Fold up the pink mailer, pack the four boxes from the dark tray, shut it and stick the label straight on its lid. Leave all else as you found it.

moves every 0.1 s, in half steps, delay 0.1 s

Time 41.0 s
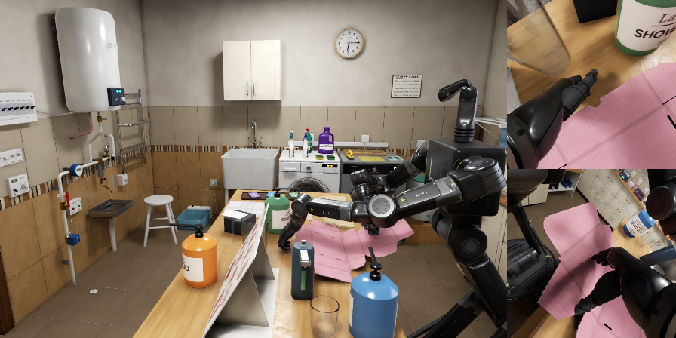C513 R629649598500600500508499400096t515488623i521606624m504606625r488607622l473603603e672627676 L548664587544588519589461474000t564404580i523419605m505416611r487422605l468431591e614606529

L543496492498500496500
R498496499 L552498491498500496500e511534449
R496490499 L546496491499500494500
R483476502 L528498494
R472460506
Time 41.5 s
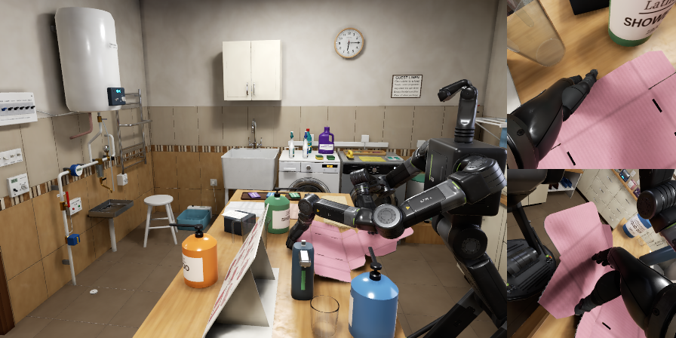C513 R628648598500600499508499400096t515488623i521606624m504606625r488607622l473603603e671627676 L557664586547586519587458475000t564404580i523419605m505416611r487422605l468431591e616612520

R459450513502506501500
R447450521502512501500 L501498498
R428472531500518500500
R410500540498522499500
R402528541498522499500
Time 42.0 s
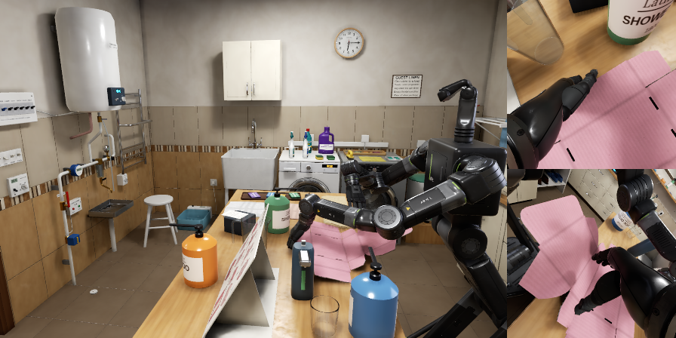C513 R616639603500600500501500400096t515488623i521606624m504606625r488607621l473603603e664622675 L558664586547586519587457475000t564404580i523419605m505416611r487422605l468431591e617612520

R403548537499520502500
R417566528500514503500
R435578522500508503500
R459586513
R481588505
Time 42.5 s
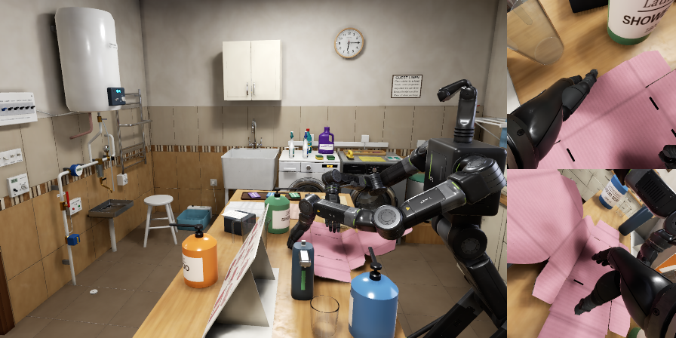C513 R593654612500600498486498401096t515488623i521606624m504606625r488607622l473603603e660622671 L558664586547586519587457475000t564404580i523419605m505416611r487422605l468431591e617613520

R496574499
R500552500 L504494498499500502500
R503534500 L513482497498504509500l501501500
R506534499 L521466497496508517500i500501500
L534458494498506524500l501503499
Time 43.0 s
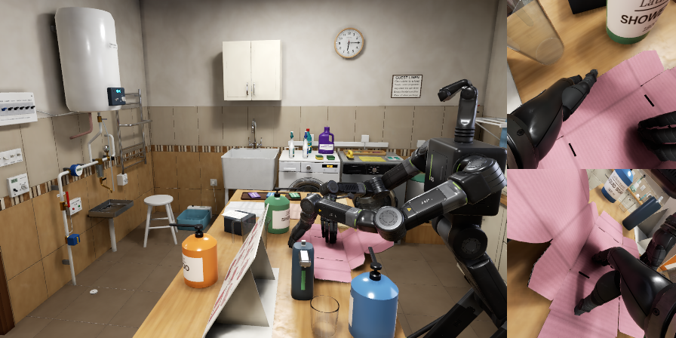C513 R591666612498600496486496401096t515487623i521606624m505606624r488607622l473603603e661626668 L559663585545588517588460474000t564404580i523418605m505416611r487422605l468429592e617613518

Rm498500502 L542456493502502525500l501504498
L554468490505502525500i500502499
Rt501502501m497501502 L562480491507502524500l501504498
L567498491507500524500
L564508491507500524500l500504499
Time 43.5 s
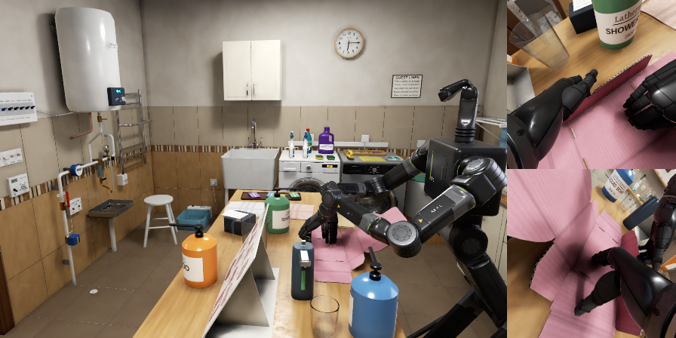C513 R591667612498600497487496401096t515487623i521606624m505606625r488607622l473603603e661627668 L570656584525595519594481471000t564404580i523420605m505416611r487422605l469431591e623620504

R504524501504502495500t501502501m497501502 L548512493504500517500
Rm497501502 L524510496504500508500
Rt502503501m496501502 L485502503i500499500
Rm496502501 L454496506l500501500
L436498509
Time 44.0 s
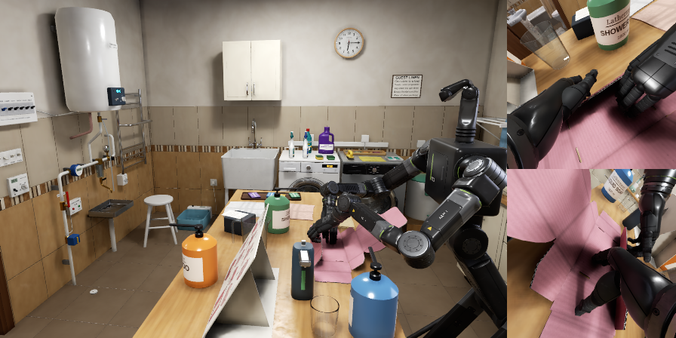C513 R591667612498600496486496401096t514487623i521606624m505606626r488607622l473603603e661627668 L576657583515596522595492470000t564404580i523420604m505416611r487422605l468434590e629626496

L435506506498502499500l500499500
Rt503503501 L439498489496512502500l500499500
L444482467492526504500l500498500
Rt503504501m496502500 L450470441491534505500l500499501
L460468423491536505500l500499501
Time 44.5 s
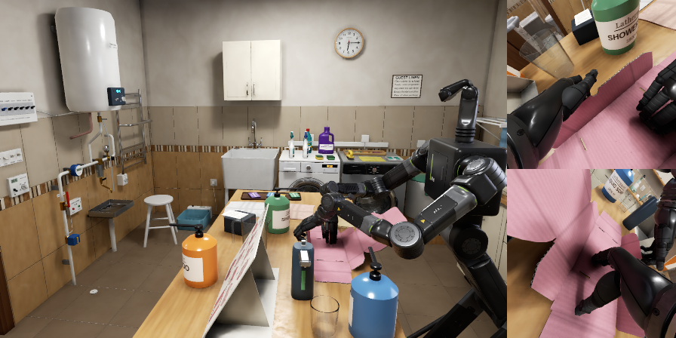C513 R591667612498600496487496401096t514487623i521606624m505606626r488607622l473603603e661627668 L562655580517597516591491459000t564404580i523419604m505416611r487422605l469432590e623620500

L469468405489532504500
Rt504504502 L474468396487528503500e495460439
Rt504505502m496501501 L475466392486526501500e497458441
L475466392484524500500e498456446
L474466393486524499500e497462459
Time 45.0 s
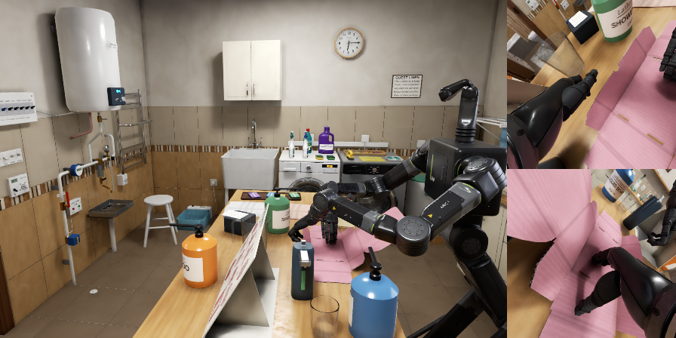C513 R591667612499600497487496401096t515487623i521606624m504607625r488607622l473603603e661627668 L554647555516599502578488438000t564404580i523419604m505416611r487422605l469432591e621610488

L473468403487522497500e496464471
Rt504505501 L483478439491514498500
R504524501t504506501 L492490475
L498500499498502499500
Rt504507502
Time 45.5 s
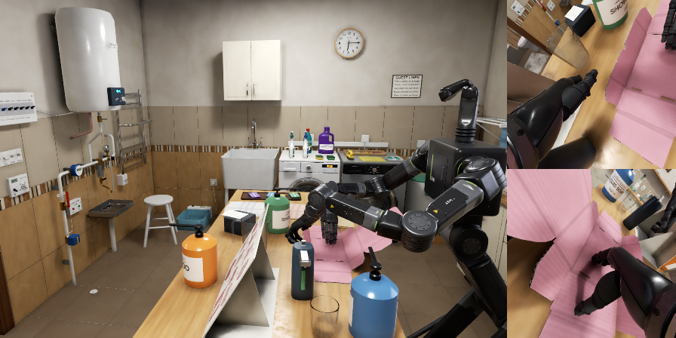C513 R591667612499600497487497401096t515487622i521606624m504607625r488607622l473603603e661627668 L551642539517598492570482430000t564404580i523419604m505416611r487422605l469432591e620603481

Rt504507502 L499500502
Rt504505501m497499501
Rt504504501m497498502
hold
L496502502
Rm497497502
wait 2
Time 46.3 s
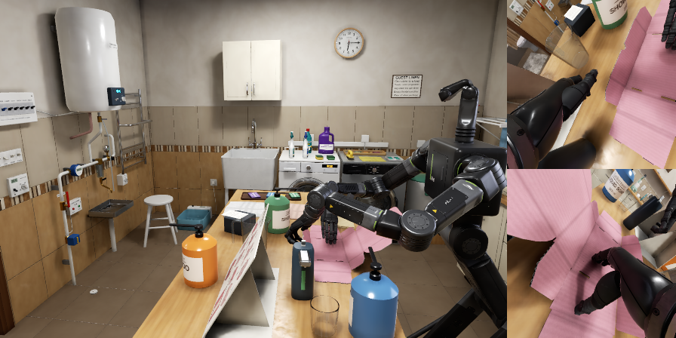C513 R591667612499600497487497401096t515488622i521606624m504608625r488607622l473603603e661626668 L550642539517598492569482430000t564404580i523419604m505416611r487422605l469432591e620603482

Rm497497501 L498500499
hold
Rm498496501
hold
hold
hold
Rm498495502
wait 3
Rm497494502
Li500500501
Lt499499500i500494504m500497502r500499501
Lt497496498i501472509m500480508r500491506l499496502
Lt495494496i503451501m500458508r498468509l497482507
Rm498493503 Lt495494495i503449489m499443493r497451502l494462504
Lt493495497i503466485m499455486r496450490l494457497
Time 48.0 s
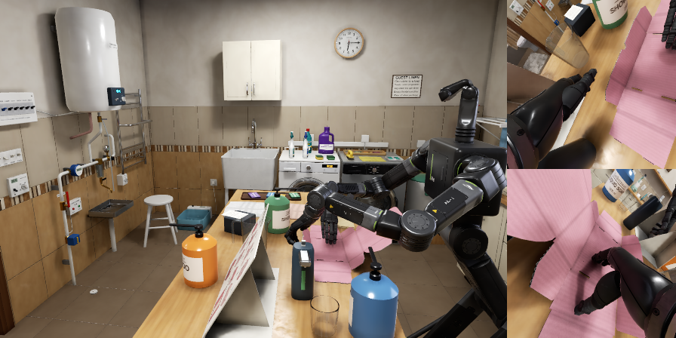C513 R591667612499600497487497401096t515487622i521606624m504608625r488607622l473603603e661626668 L550642539517598492569482430000t563402578i523402613m505404618r487416610l468429593e620603481

Li501485489m500477487r498468486l495467489
Rm498493502 Li500498498m500492493
Rt503504501 Lt499502503i500505505m500504503r500496497l499494495
Lt498508509i502512511m500551521r501520513l500506505
Lt493515515i502524518m501598500r504575515l506544517
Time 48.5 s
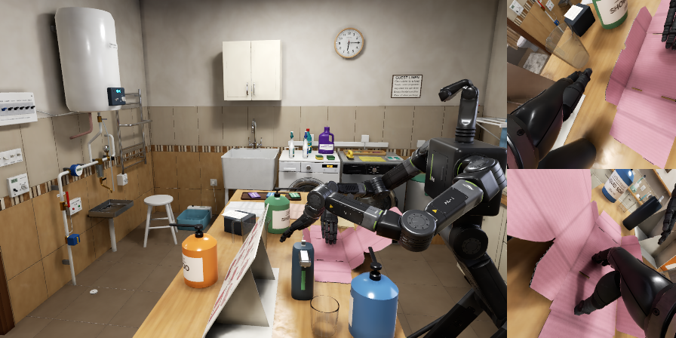C513 R591667612498600496487496401096t515487622i521606624m504607625r488607622l473603603e661626668 L550642539517598492569482430026t555396575i526360600m504351606r483359601l461380588e620603481

Lt484520516i502526517m501598459r507601477l515579495
Lt479516510m500559442r506578444l516572462
Lt485509505i500510505r503531444l516537451
Lt493504501l507506470
Rt502505500m498493501 Lt499504501m500500493l501500493
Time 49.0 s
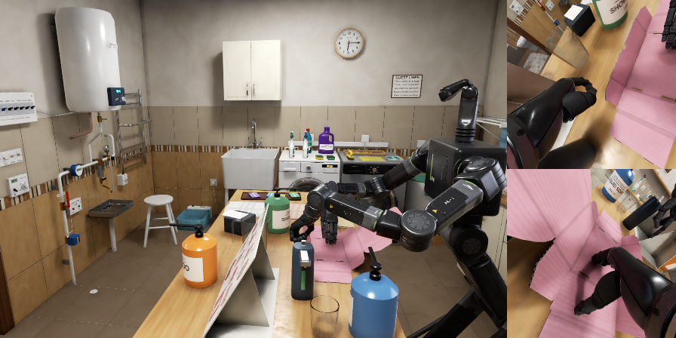C513 R591667612498600496487496401096t515487622i521606624m504607625r488607622l473603603e661627668 L550642539517598492569482430000t534418594i529389621m505461571r490463567l478463565e620603481

Lm500499495r500500498l500500498
Lr500500498l500500498e497488495
Rt503506502m498492502 Ll500500498e497474485
Rt505506502 Le492460481
Rt504507502 Ll500499499e492456481
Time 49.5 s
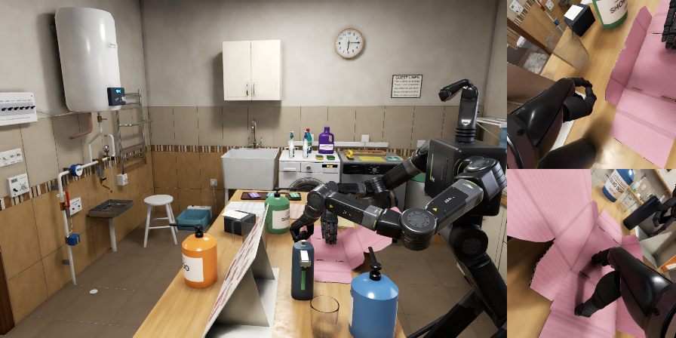C513 R591667612499600497487497401096t515487621i521606624m504607625r488607622l473603603e661626668 L550642539517598492569482430000t533422595i528391621m505460564r490463559l478463556e619601480

Le493456484
Rm498493503 Le493456486
Le493456489
Rm498492503 Le492452491
Le492456494
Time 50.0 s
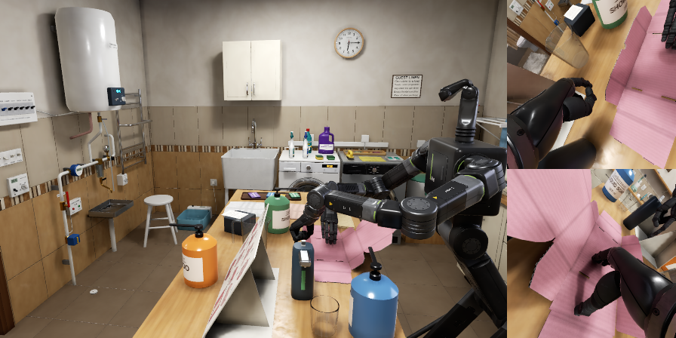C513 R591667612499600497487497401096t516487622i521606624m504607625r488607622l473603603e661626668 L550642539517598492569482430000t533422595i528391621m505460564r490462558l478462554e617590476

hold
hold
hold
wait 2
L501526496497506495500
L504556493493514489500
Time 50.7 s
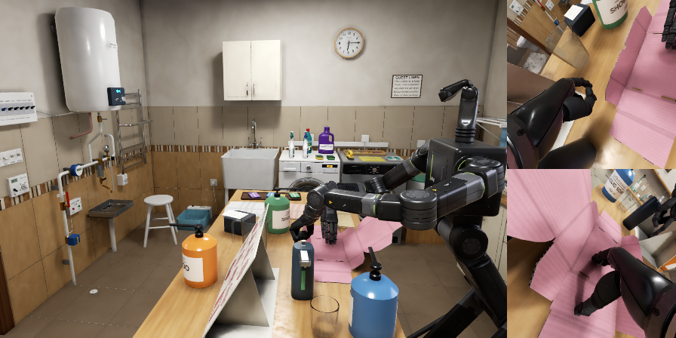C513 R591667612499600497487496401096t516487622i521606624m504607625r488607622l473603603e661627668 L550642539517598492569482430000t533422595i528391621m505460564r490462558l478462554e617584476

L508578491493520484500
Rm498491502 L510580490494522482500
L517560488494520482500
L526534488494518485500
L537502486499518489500
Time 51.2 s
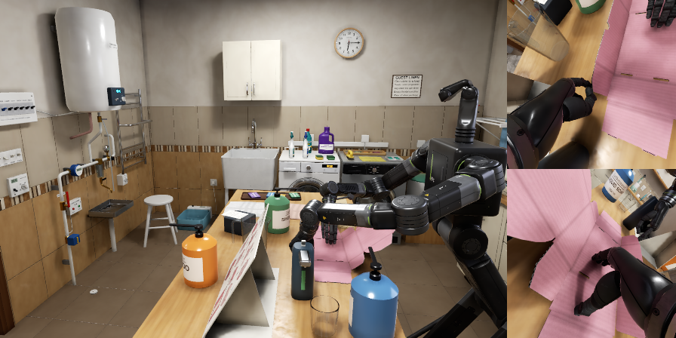C513 R591667612499600497487496401096t516487622i521606624m504607625r488607622l473603603e661627668 L553658536528595483555470422000t533422595i528391621m505460564r490462558l478462554e615592483

L546486488503522490500e512492473
L539484491509528492500i501500500e508492478
L527492496512534495500
L519498502513538500500
L516498508513538506500
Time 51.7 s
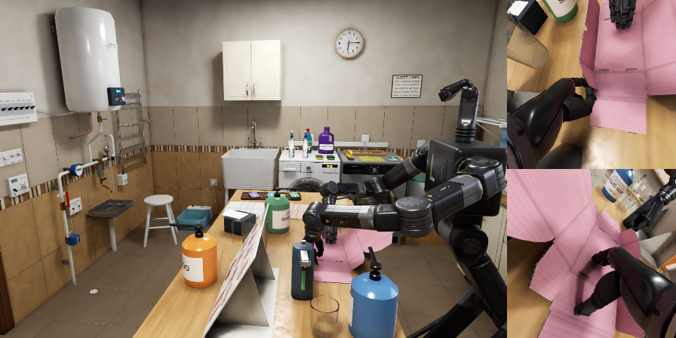C513 R591667612498600497487496401096t516487622i521606624m504606625r488607622l473603603e661627668 L561657533531593480537469413000t533422595i528390621m505460564r490462558l478462554e616591479

L520494517511534515500
L523490529508528522500
Rm498492501 L524484546504516527500
L523482557501502527500
L521484559500484518500i501499500
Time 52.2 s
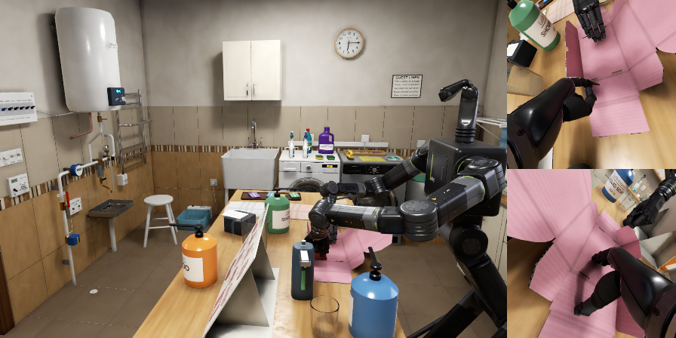C513 R591667612499600497487496401096t516487622i521606624m504606625r488607622l473603603e661627668 L566656539512598482514480403000t533422595i528391622m505460564r490462558l478462554e619593475

L517490555499468507500
L512498551500460500500i501499499
Rm498492503 L506504549501458498500e490494515
L503508547500458500500i501498499
L500510541500460500500
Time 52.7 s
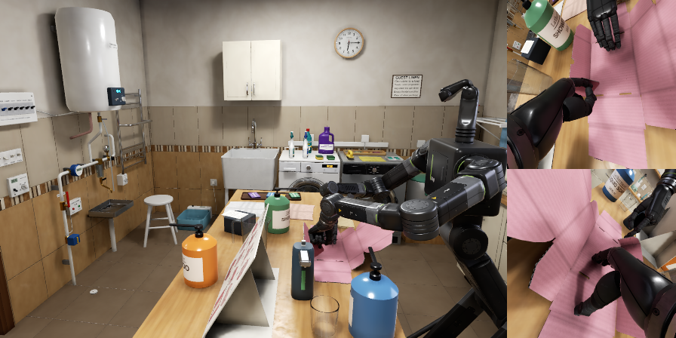C513 R591667612499600497487497401096t516487622i521606624m504607625r488607622l473603603e661627668 L570654552509598483539481410000t533422595i529392622m505460564r490462558l478462554e618592476

L495512535500464500500
L493512528500470500500
Rm498491502 L497502513500480500500
L505488497500490500500i500498499
L519460474499498502500
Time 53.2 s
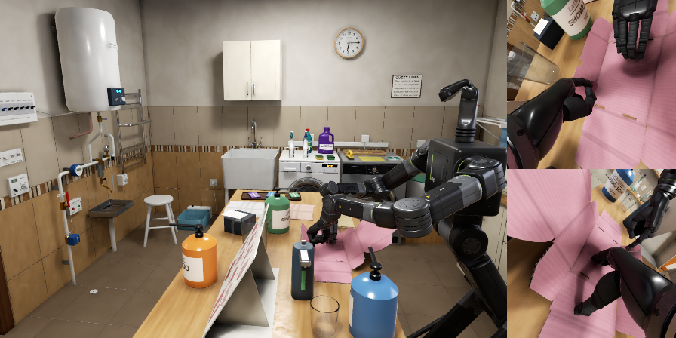C513 R591667612499600497487497401096t516487622i521606624m504607625r488607622l473603603e661627668 L570656560514598487562481424000t533422595i530390621m505460564r490462558l478462554e616593481

L528438456499504504500i499499499
L524428442501514511500i499499500
L519438436503524518500i499500500
L530462426506530521500i500501501
L552488421506528518500
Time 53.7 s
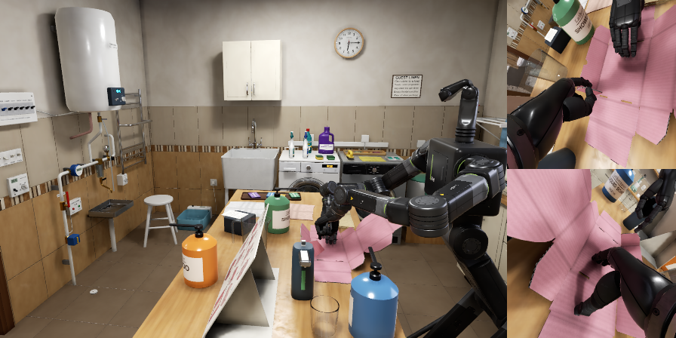C513 R591667612499600497487497401096t516487622i521606624m504606625r488607622l473603603e661627668 L575643549505599487558486420000t533422595i529389621m505460564r490462558l478462554e622586467

L573506420507522511500
L587512426505518507500e592484420
L596518434503516505500e597480427
L599522442505514507500e599478436
L596536455505510509500e593484450
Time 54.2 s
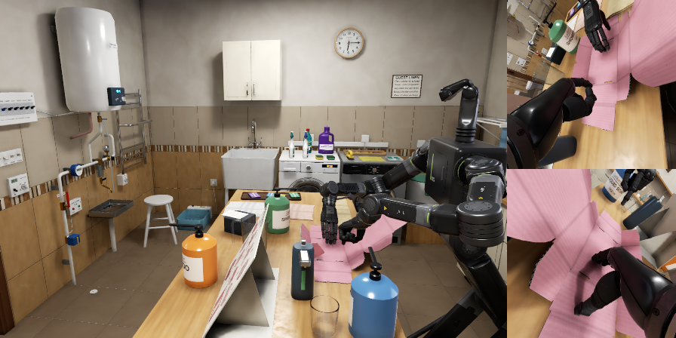C513 R591667612498600497487497401096t516487622i521606624m504606625r488607622l473603603e661626668 L592643530491599492542496409000t533422595i529390622m505460564r490462558l478462554e644583446

L588548471505506512500e579486461
L564560491509506518500
Rm499492502 L544570503512506523500
L528560507512506520500
L516532506
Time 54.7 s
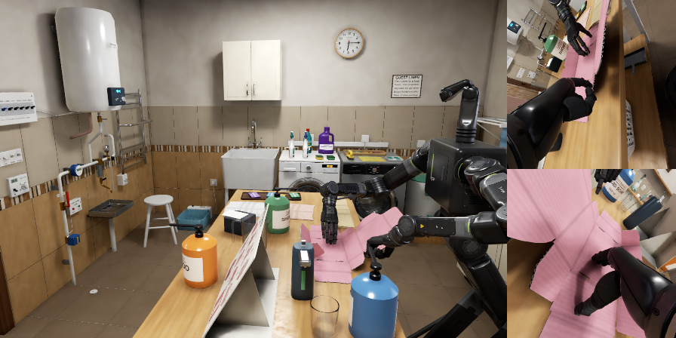C513 R591667612498600497487497401096t515487622i521606624m503606625r488607622l473603603e661627668 L611656524477597500536508407000t533422595i529390622m505460564r490462558l478462554e661581437

hold
L496500502
hold
hold
Rm499493503
L495500503
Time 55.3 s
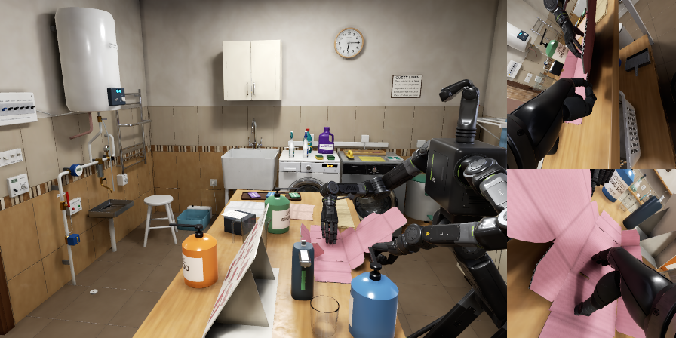C513 R591667612498600497487497401096t516487622i521606624m504606625r488607622l473603603e661627668 L613660525473596503534513407000t533422595i529390622m505460564r490462558l478462554e663582437

Rm500493502
hold
hold
hold
hold
L490520510491492508500e494534508
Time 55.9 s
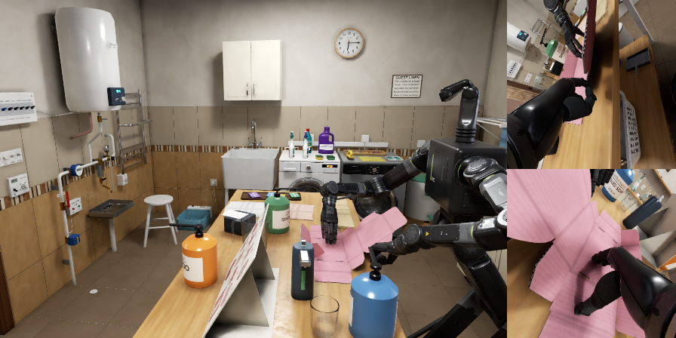C513 R591667612498600497486497401096t516487622i521606624m504606625r488607622l473603603e661627668 L613660525473596503534513407000t533422595i529390622m505460564r490462558l478462554e662582437

L480536515483482517500e485564519
L464526519480478518500
Rm499493502 L444498518483482514500
L428478518486490507500
L422468519490500497500
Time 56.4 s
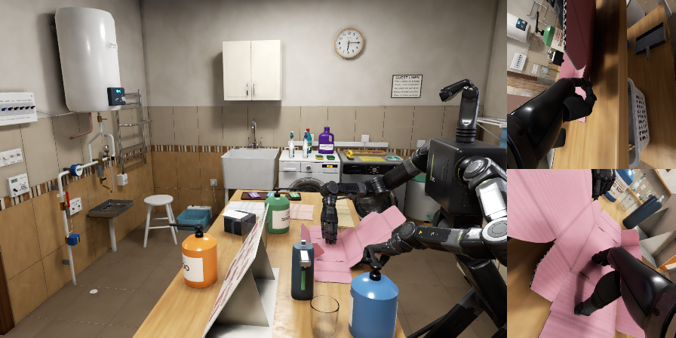C513 R591667612498600497486497401096t516487622i521606624m504606625r488607622l473603603e661627668 L605663527463592487545505411000t533422595i529390622m505460564r490462558l478462554e657593441

L425464521489510488500
L437466526486518483500
L450470526483526483500i499499499
L459474528481530482500
L470478527482532480500i499499499
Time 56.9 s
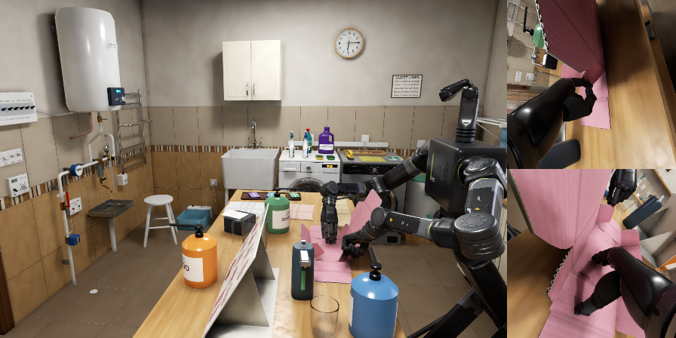C513 R591667612498600497486497401096t516487622i521606624m504606625r488607622l473603603e661627668 L590656532470593481534492406000t533422595i529391622m505460564r490462558l478462554e643593449

L477478531487534479500i499498499
L482478532489536478500i499499500
Rm499494502 L484480536491536480500
L492482545488534480500
L501484552484534484500
